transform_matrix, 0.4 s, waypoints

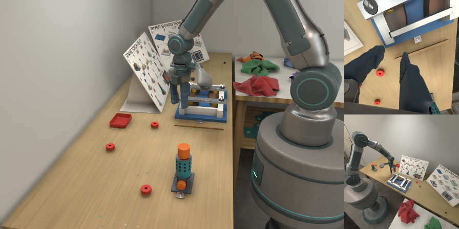R 443 -199 82, -6 4 -100, -76 64 7, 41. Base. Camera 355 831 598, 12 -87 -48, -99 -13 0
matrix: -0.642 -0.764 -0.062 0.443 -0.766 0.641 0.037 -0.199 0.011 0.072 -0.997 0.082; gripper: 0.041
base: 0.000 0.000 0.000

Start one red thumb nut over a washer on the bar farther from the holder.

matrix: -0.230 -0.973 -0.017 0.519 -0.973 0.230 0.004 -0.153 0.000 0.017 -1.000 0.064; gripper: 0.042
